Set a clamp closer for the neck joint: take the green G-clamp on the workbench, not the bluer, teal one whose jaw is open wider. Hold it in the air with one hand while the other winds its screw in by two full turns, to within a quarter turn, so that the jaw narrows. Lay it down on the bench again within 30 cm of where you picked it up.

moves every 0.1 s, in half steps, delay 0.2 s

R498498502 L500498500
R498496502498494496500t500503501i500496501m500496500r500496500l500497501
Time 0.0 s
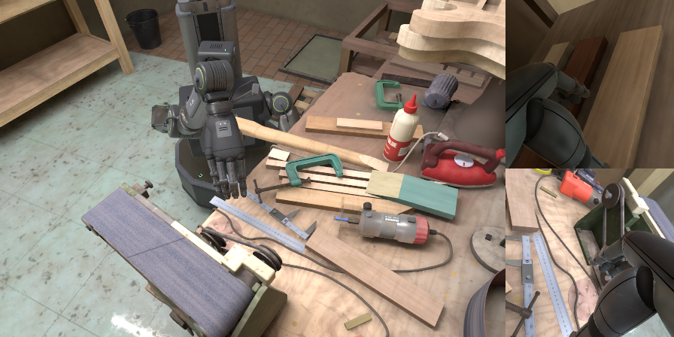C548 R481664395500600500516500401114t518487647i525624648m505625649r485625645l467623622e435673459 L544805400500600500484500599114t518513647i525376648m505376649r485375645l467377622e552808486

R500490500493486492500t500507501i500493501m500493500r500493500l500495503
R500484500489472487500t500510501i500491500m500490500r500490500l500493504
R498478500483460481500t500511500i500491500m500490500r500490500
R491474509478452476500t500510500i500490500m500489500r500490500l501494503
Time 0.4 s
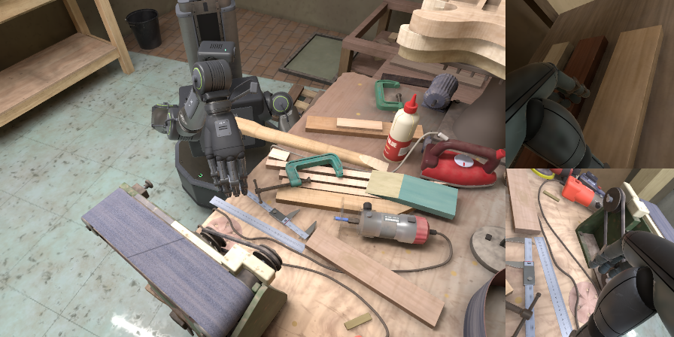C548 R481663394503600497522497403104t518495648i525616650m505618649r485618645l466618625e433675456 L544805400500600500484500599114t518513647i525376648m505376649r485375645l467377622e552808486

R483474519474448476500t500510500i500490500m500489500r500490500l500494502
R470476530470446476500t500510500i500489500m500489500r500489500l500493503
R459480541468444478500t500511500i500490500m500489500r500489500l500491502
R444488552464444481500t500503500i500499500m500499500r500494500l500492501
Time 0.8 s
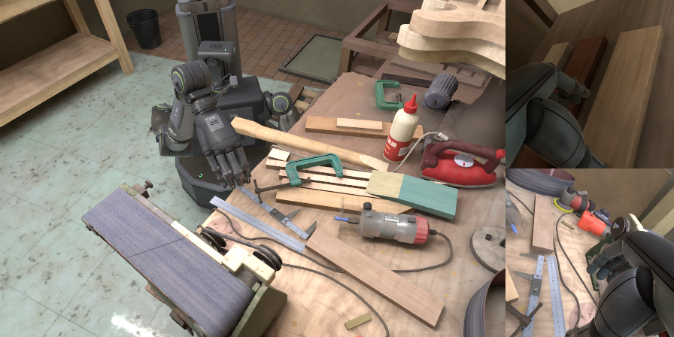C548 R480659396518597486547479414078t518508648i525603649m505603649r485604645l467609629e424685446 L544805400500600500484500599114t518513647i525376648m505376649r485375645l467377622e553808486

R430498563463446485500t501514499i500494499m500496499r500496500l500493500
R413514575463448489500t500499500i500498500m500497500l500499500
R396532584462448495500t500501500i500497500l500498500
R384552585464452499500
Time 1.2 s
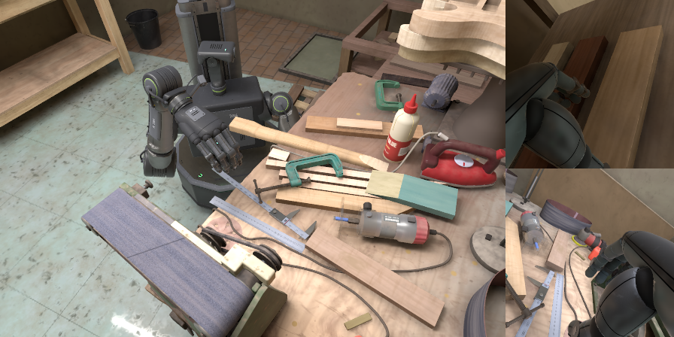C548 R471657404533591473566458438060t518519648i525596649m505597649r485597645l467600630e408698436 L544805400500600500484500599114t518513647i525376648m505376649r485375645l467377622e553808486

R376572583468456504500
R377590575475462510500
R380602565481468513500
R388614554489472517500
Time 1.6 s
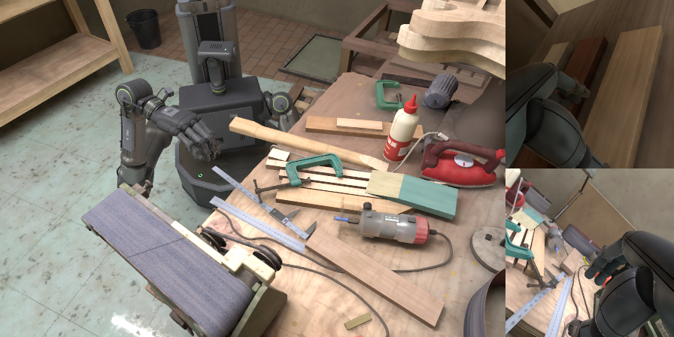C548 R453667417540584463579448466063t518515648i525596649m505596649r485597645l467598630e383712431 L544805400500600500484500599114t518513647i525376648m505376649r485375645l467377622e553808486

R395622546497476518500
R402630537503478520500
R410636533509480519500
R420644526515480517500
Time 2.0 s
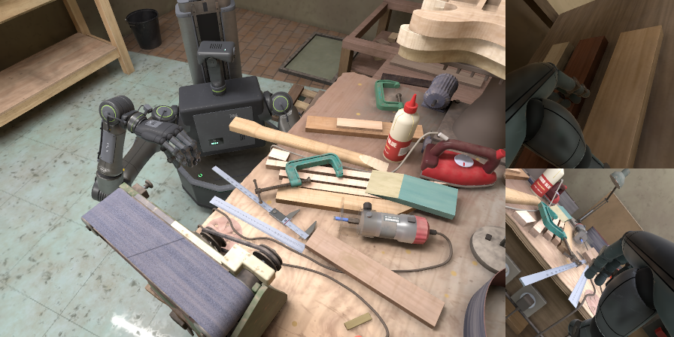C548 R435686425537586464587454480063t518515648i525596649m505596649r485597645l467598630e358726433 L544805400500600500484500599114t518513647i525376648m505376649r485375645l467377622e553808486

R430648523521480513500
R441654520527478508500
R453658519530478504500
R465660519534476496500
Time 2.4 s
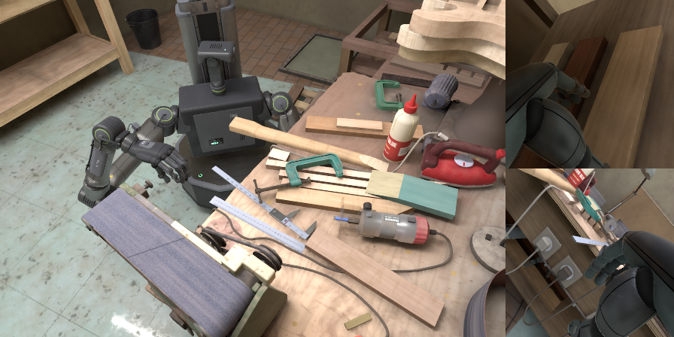C548 R423711429534591476592463487063t518515648i525596649m505596649r485597645l467598630e338742441 L544805400500600500484500599114t518513647i525376648m505376649r485375645l467377622e553808486

R477662518537476489500
R489658519539478481500
R499648520540482477500
R505628520536486475500
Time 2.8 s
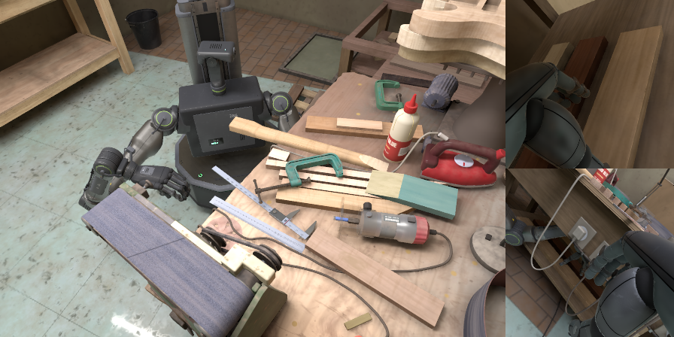C548 R419737433539592498592461492063t518515648i525596649m505596649r485597645l467598630e328765452 L543805400500600500484500599114t518513647i525376648m505376649r485375645l467377622e553808486

R507604518530490476500
R507570514521494482500
R505538508511498489500
R502514504
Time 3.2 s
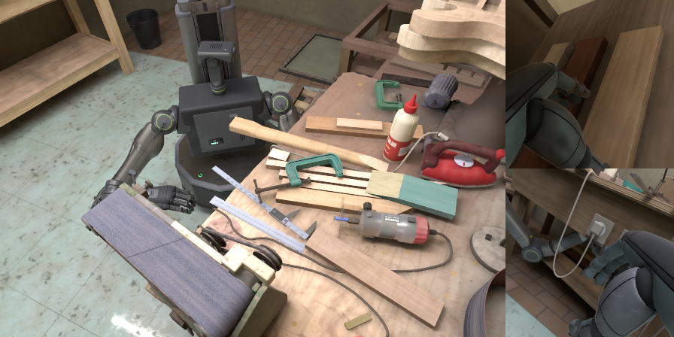C548 R420755436551584518586450490063t518515648i525596649m505596649r485597645l467598630e327785462 L543805400500600500484500599114t518513647i525376648m505376649r485375645l467377622e552808486

hold
hold
hold
hold
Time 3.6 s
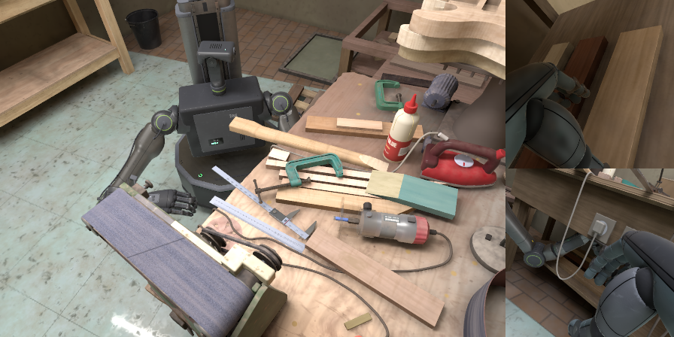C548 R421757437553583519585449489063t518515648i525596649m505596649r485597645l467598630e327787464 L544805400500600500484500599114t518513647i525376648m505376649r485375645l467377622e552808486

hold
hold
R502496502
hold
hold
R500498502
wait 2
L496488478490498499500t500498501i500502501m500502500r500502500l500501501
L495478452480496497500t500495501i500505501m500506500r500506500l500504502
L490468422468494496500t500492501i500508501m500509500r500509500l500506503
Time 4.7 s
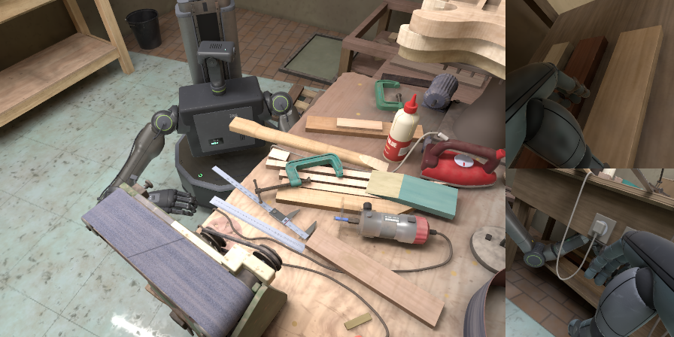C548 R421757437553583519585449489063t518515648i525596649m505596649r485597645l467598630e327787464 L544805399500600500484500599114t518513647i525376648m505376649r485375645l467377622e552808486

L487462403458494495500t500490500i500509500m500510500r500510500l500507503
L482458393447494494500t500490500i500510500m500510500r500510500
L480454391439494492500t500490500i500510500m500510500r500510500l500504502
L479456405435496489500t500490500i500510500m500511500r500510500l500505503
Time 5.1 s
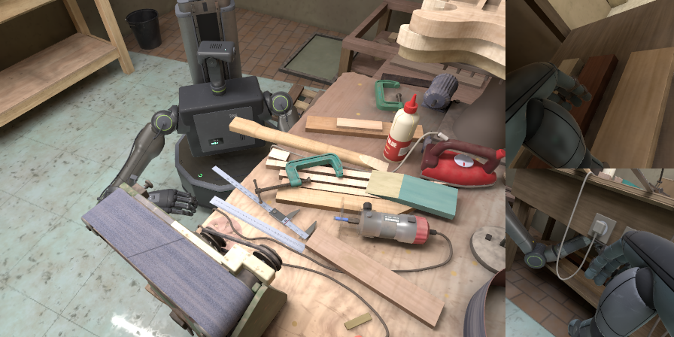C548 R421757437553583519585449489063t518515648i525596649m505596649r485597645l467598630e327787464 L542800386502599483481517597097t518502648i525387650m505386649r485386645l467385626e547807483

L478458423435500489500t500489500i500510500m500511500r500511500l500508503
L479460455435502489500t500489500i500510500m500511500r500511500l501508503
L483462487435506491500t500497500i500501500m500501500r500505500l500507501
L493468541435510495500t500487499i500506499m500503499r500503500l500506499
